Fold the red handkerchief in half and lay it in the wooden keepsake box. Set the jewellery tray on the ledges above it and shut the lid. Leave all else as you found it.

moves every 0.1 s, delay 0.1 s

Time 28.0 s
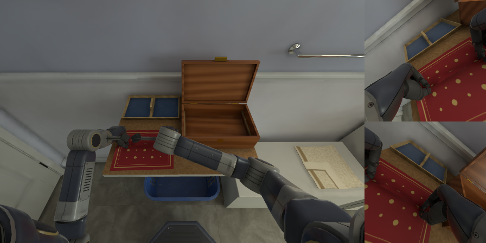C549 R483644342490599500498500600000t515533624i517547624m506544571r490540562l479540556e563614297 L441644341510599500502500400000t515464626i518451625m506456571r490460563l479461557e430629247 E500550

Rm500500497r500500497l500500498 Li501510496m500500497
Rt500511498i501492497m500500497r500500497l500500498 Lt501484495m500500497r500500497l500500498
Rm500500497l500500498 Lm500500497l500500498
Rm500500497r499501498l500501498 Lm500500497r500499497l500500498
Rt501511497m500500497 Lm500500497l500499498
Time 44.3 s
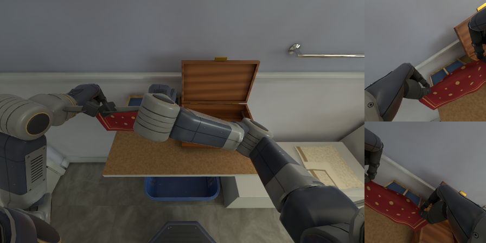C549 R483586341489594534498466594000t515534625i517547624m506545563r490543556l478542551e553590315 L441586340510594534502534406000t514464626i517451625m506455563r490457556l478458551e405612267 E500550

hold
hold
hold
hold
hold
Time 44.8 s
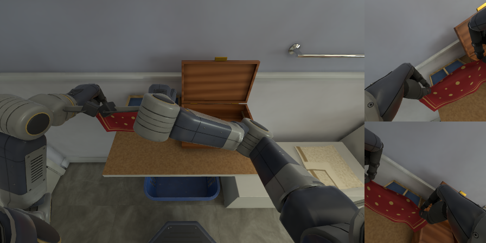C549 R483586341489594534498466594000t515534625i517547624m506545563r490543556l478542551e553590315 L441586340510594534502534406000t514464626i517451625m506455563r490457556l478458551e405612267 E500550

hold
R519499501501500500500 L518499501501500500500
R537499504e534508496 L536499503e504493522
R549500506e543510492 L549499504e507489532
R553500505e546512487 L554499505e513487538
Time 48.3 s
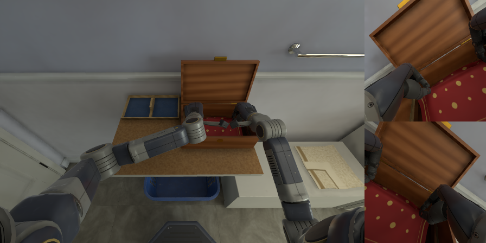C549 R564632373489591539498460592000t515533625i517547624m506545563r490543556l478542551e587626259 L521632373509591540502540408000t514464626i517451625m506455563r490457556l478458551e442606302 E500550

R499515506 L499516506502500500500
R499514505502500500500 L499514505
R499508503 L499508503
hold
hold
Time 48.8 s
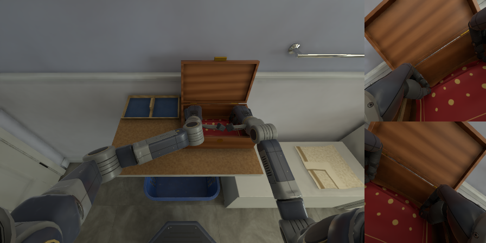C549 R563640378489590542498458591000t515534625i517547624m506545563r490543556l478542551e585626259 L521640377509590542502542409000t514464626i517451625m506455563r490457556l478458551e443607301 E500550

hold
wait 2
R499499499 L498498499
hold
hold
R499499499
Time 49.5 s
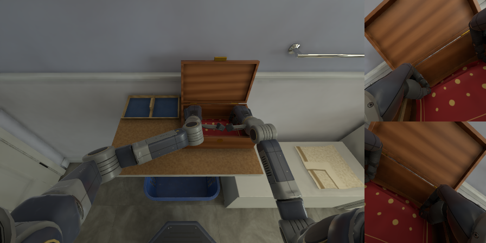C549 R563640378489590542498458591000t515534625i517547624m506545563r490543556l478542551e585626259 L521640377509590542502542409000t514464626i517451625m506455563r490457556l478458551e443607300 E500550

hold
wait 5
R499498499t500509497i501494497m500500501l500500501 Lt501486496i501508497l500500501
R499497499t500498499i499508501m500499504r500499504 L499498499t501495498i500497500m500501504r500500503l500500503
R500496499t500485500i498525502m500500506l501498504 L499496499t501507499i499485501m500500506r500504505l501502507
R500494498t500479500i498530501m500498508r500498508l501498507 L499494499t501511499i498480501m500502508r500503508l501502505
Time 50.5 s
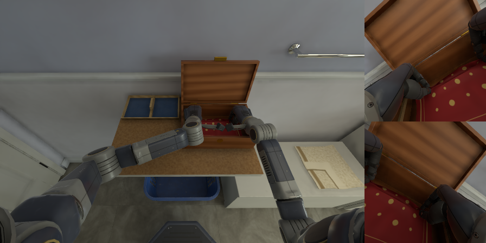C549 R563640378489590542498458591000t515534624i517549624m506545564r490542557l478542551e585626259 L521640377509590542502542409000t514464626i517451625m506455564r490457557l478458552e443607300 E500550

R499488495i499524500m500500504 L500487496t500513499i498481499m500501508l500501503
R499481493499500500500m500500502r500499505l500499504 L500480494499500500500t500507499i499490499r500500504l500500502
R500477492498500500500m500500503l500500502e511494506 L499476492
R500475491 L499474491499500500500r500500502l500500502
R499470489498500500500i500501500l500500501 L499468489498500500500e498489509
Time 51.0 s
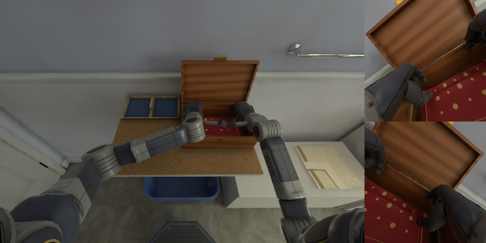C549 R563632375489591541498459591033t515514624i515580625m506544572r490540566l479539559e587625260 L521632375509591541502541409017t515475624i515430625m506457574r490460565l478460558e443606302 E500550

R500463487498499500500m500500501 L498462486497501500500e498486511
R506461484497498499500 L493464485497503500500l501501501e493489507
R513463481497496498500 L488470485496506499500e486493502
R522470479497492497500 L485479488495510498500e478496498
R530478477496488496500 L484487491495514498500
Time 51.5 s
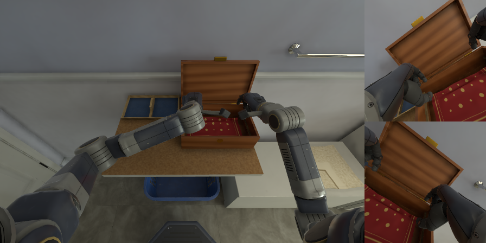C549 R566613368489592537495462593034t515513624i515580625m506543574r490540566l478539560e596620264 L518614368512593536498536407017t515476624i515430625m506457574r490460566l479461560e439601305 E500550

R535482476496486496500 L483491492495515498500
R537484477496485496500 L481493492495515498500
R537484477497486496500 L480493492494516498500
R535485478497487496500 L480493492494515497500
R529488481497489497500 L483495493496512498500
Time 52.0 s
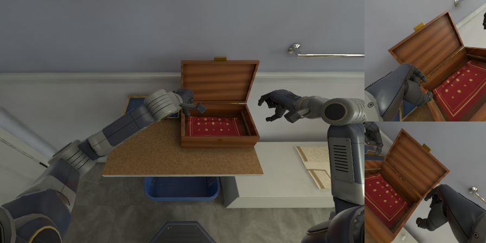C549 R585603355488595528469470590034t515513624i515580625m506543574r490540566l478539560e609611258 L509609363523595522473528408017t515476624i515430625m506457574r490460566l479461560e423600300 E500550

R521490486498492498500 L488496495497509498500e484495494
R511495492499496499500 L493497497498505499500
hold
hold
hold
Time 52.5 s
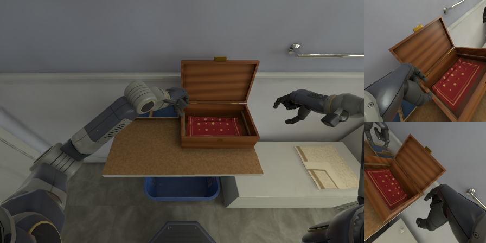C549 R595600350488596524457473586034t515513624i515580625m506543574r490540566l478539560e614606256 L504607361528595513461524411017t515476624i515430625m506457574r490460566l479461560e416599297 E500550

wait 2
Lt500504501i500495502m500500504
Lt500515503i500483503m499496521
Lt500527501i503476501m498474542
Lt500530498i507476498m497451544
Lt500522496i506480496m501450527
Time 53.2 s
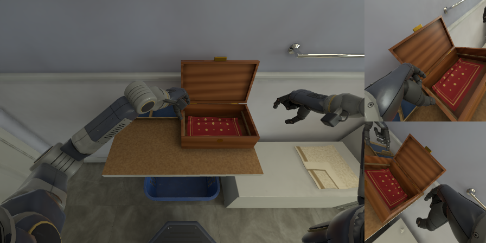C549 R595600350488596524458474587034t515513624i515580625m506543574r490540566l478539560e614606257 L505607361528595513461524411054t515496626i517410627m504444609r490460566l479461560e416599297 E500550

Li505488497m502461507
Lt500504499m502480500
hold
hold
hold
L489500503500506499500t500489501i500513501m500509500
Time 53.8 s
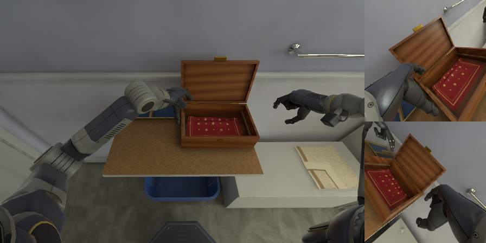C549 R595600350488596524458474587034t515513624i515580625m506543574r490540566l478539560e614606257 L505607361528595513461524411096t515512623i523394624m506394625r490460566l479461560e416599297 E500550

L478500508500512498500i500517501m500512500
L469499512500514497500t500486501i500514501m500512500
L467499513500516496500t500488500i501513500m500512500
L467500514500517496500t500487500i500513500m500512500
L468500515501517497500t500488500i500512500m500512500
